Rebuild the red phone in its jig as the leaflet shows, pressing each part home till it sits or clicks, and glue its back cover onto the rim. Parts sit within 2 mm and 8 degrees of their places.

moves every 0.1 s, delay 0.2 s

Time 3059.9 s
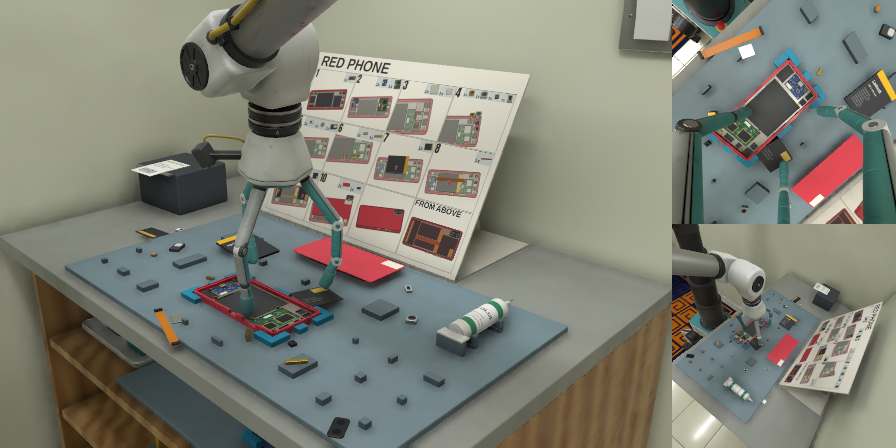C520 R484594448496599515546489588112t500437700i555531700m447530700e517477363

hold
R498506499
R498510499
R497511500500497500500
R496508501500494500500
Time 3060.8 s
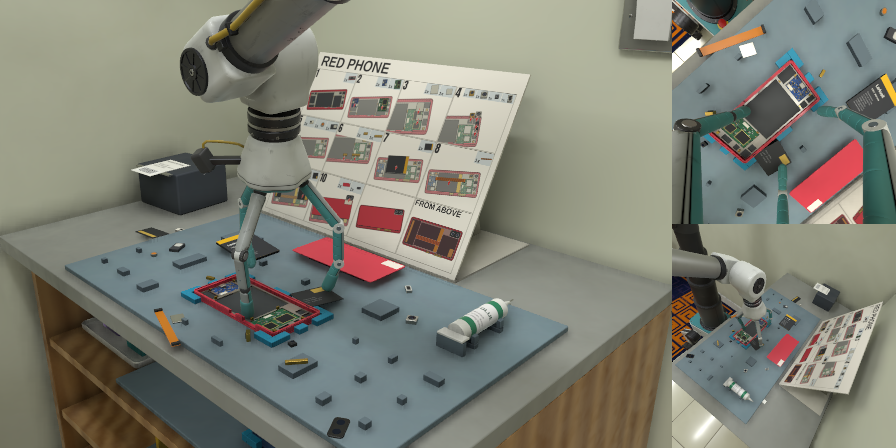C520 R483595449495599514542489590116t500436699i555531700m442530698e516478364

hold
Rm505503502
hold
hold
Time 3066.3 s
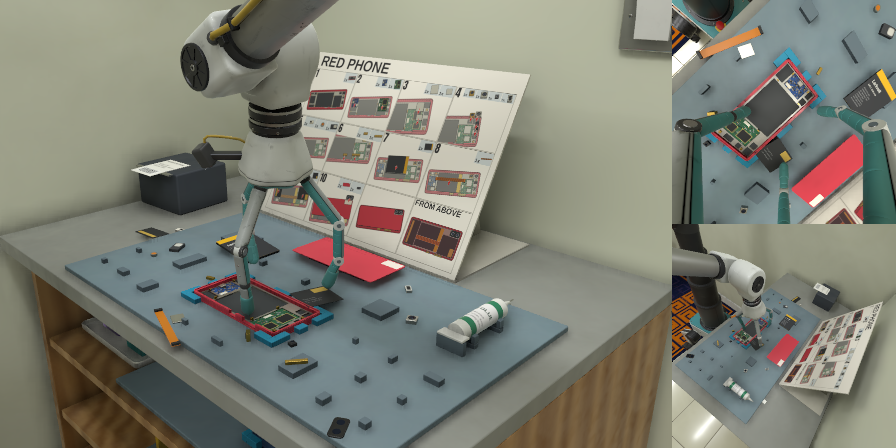C520 R484594448496599515546489588114t500436700i555531700m445532700e517477363

R497511500500497500500
R496508501500494501500
R496508501
Rm502502501
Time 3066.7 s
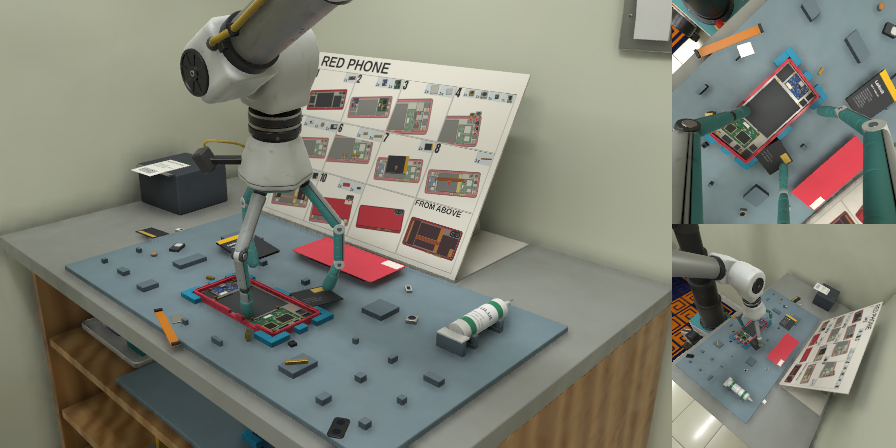C520 R483595448496599515545489589115t500436699i555531700m444531699e516478363

hold
Rm505504502
hold
Rm506505502
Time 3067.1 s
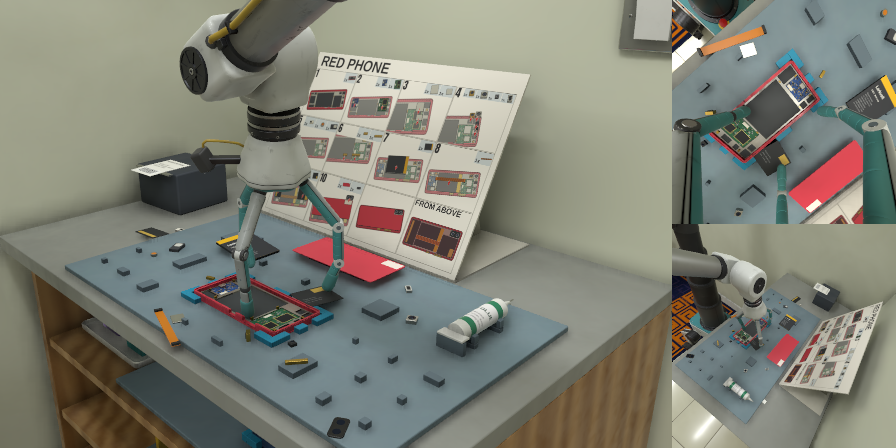C520 R483595449495599514542489590116t500436699i555531700m441530698e516478365

hold
Rm507506502
Rm508506502
R498509500501498502500
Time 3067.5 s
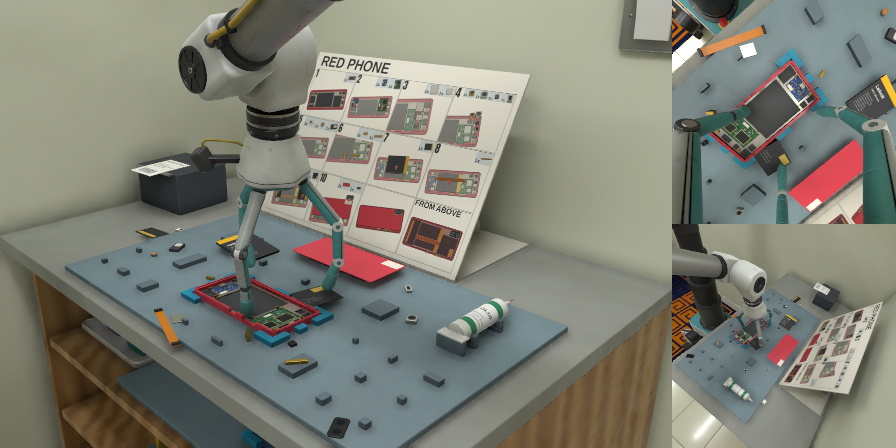C520 R483595449496599514542489590116t500436699i555531700m442530699e516477365

Rm508507501
Rm508506501
Rm508506501
hold
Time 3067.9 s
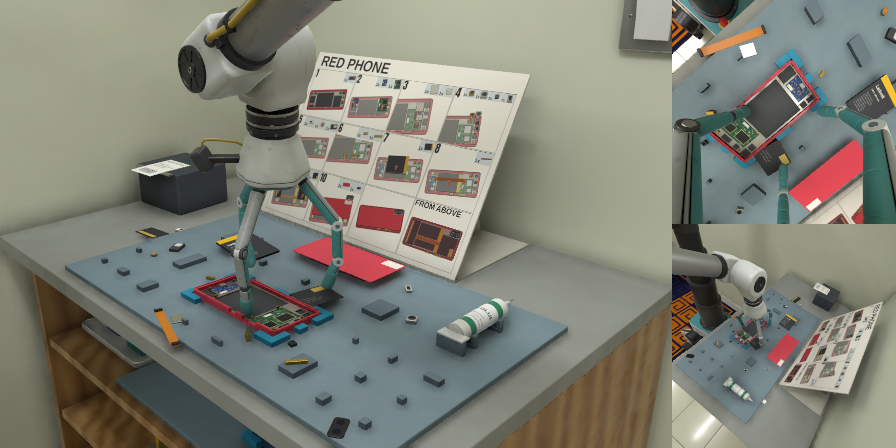C520 R483595449496599513542490590116t500436699i555531700m443532699e516477365

Rm507503502
hold
Rm505501502
R498507499
R499502498501502501500m504499501
R500497497501505501500
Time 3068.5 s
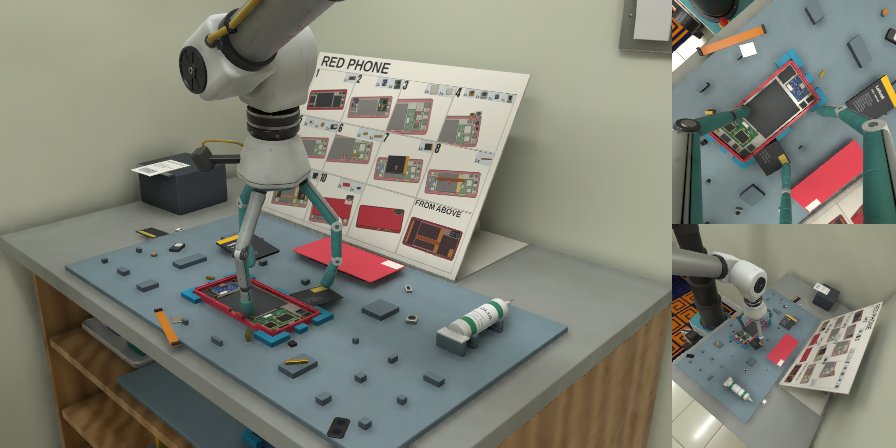C520 R483595449496599514542489590116t500435699i555531700m446535700e516477365

R500496497m502497501
Rm500497500
R498498498501501500500m497497499
Rm496499499
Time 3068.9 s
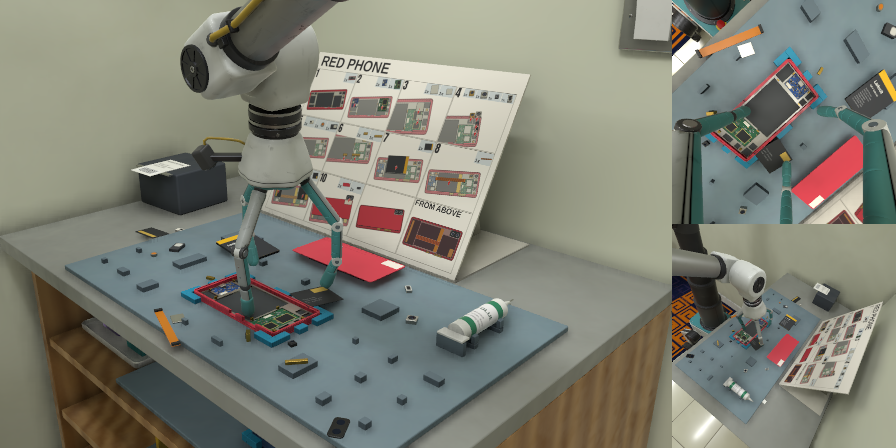C520 R484594448496599514545489588113t500436700i555531700m449534701e516478363

hold
hold
R498506500m499500500
R498510500500499500500
